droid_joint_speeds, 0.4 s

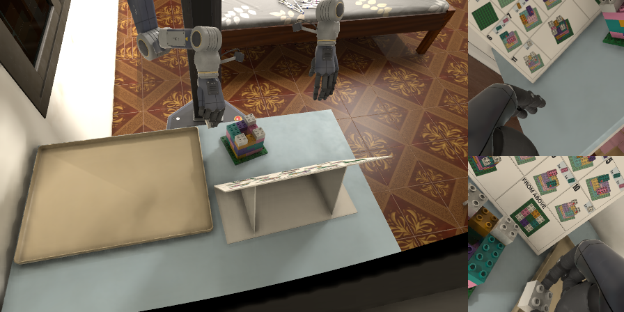R joints -31 25 -15 91 -19 -85 19, 473 49 140, 7 -20 -98, 94 33 0, 15, tips 15 26 124, 15 65 125, 7 45 63, -10 42 56, -22 42 51. L joints 106 101 -136 117 35 -11 51, 303 411 132, 0 0 -100, -100 0 0, 96, tips 15 12 123, 21 -106 124, 4 -106 125, -12 -107 122, -28 -104 102. Torso joints 610. Base. Camera 1063 81 836, -55 4 -84, 2 100 4

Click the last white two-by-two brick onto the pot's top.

[-0.25, 0.25, -0.09, -0.30, 0.01, -0.02, 0.19, 0.99, 0.000, 0.000, 0.000, 0.000, 0.000, 0.000, 0.000, 0.000, 0.000, 0.000, 0.000, 0.000, 0.000, 0.000, 0.000, 0.00, 0.00, 0.00, 0.00, 0.00, -0.01, 0.00, 0.00, 0.000, 0.000, 0.000, 0.000, 0.000, 0.000, 0.000, 0.000, 0.000, 0.000, 0.000, 0.000, 0.000, 0.000, 0.000, 0.000, 0.000, 0.000, 0.000]
